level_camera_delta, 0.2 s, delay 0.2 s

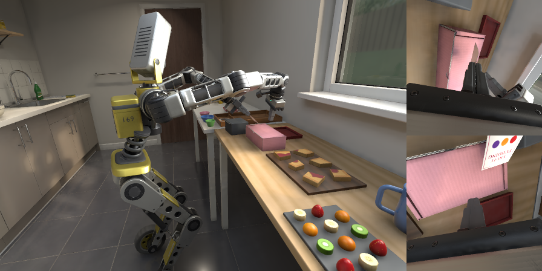R 343 274 1025, -5 95 30, -14 -30 94, 0. L 228 253 1075, 73 67 13, 66 -74 12, 0. Base. Camera 405, -2 33 95, 100 5 0

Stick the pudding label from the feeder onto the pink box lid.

R500500500 L556505438501503497499
